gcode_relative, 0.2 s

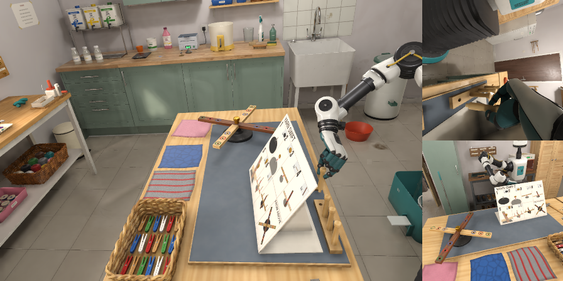R 478 -260 159, 52 27 -81, -48 88 -1, 3, tips 15 33 124, 16 57 125, 7 44 65, -10 41 58, -21 40 53. Base. Camera 792 487 770, 6 -86 -51, -100 0 -10

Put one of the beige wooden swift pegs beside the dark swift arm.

G91 G1 X-0.8 Y-23.5 Z38.5 A0.4 B-0.1 C-3.2 S0.0
M100 (middle) 0.1 0.0 -1.7
M100 (ring) -0.4 0.5 -1.0
M100 (little) -0.3 0.6 -1.1
